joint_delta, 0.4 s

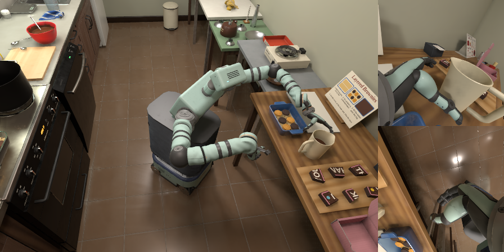R joints 126 89 -78 109 -78 81 -47, 572 -153 949, 29 89 -35, -11 -33 -94, 32, tips 13 17 104, 18 61 105, 3 62 106. L joints 117 74 -84 90 74 -25 119, 767 141 954, 34 -85 -41, -93 -37 0, 81, tips 13 28 92, 18 -107 92, 3 -108 93. Torso joints 53. Base. Camera 636 -908 1858, -36 55 -75, 81 59 4

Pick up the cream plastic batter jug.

R500501500501500500500501t499500500i500501500m500501499 L478414527445432485551500t500499502i499503503m500503503
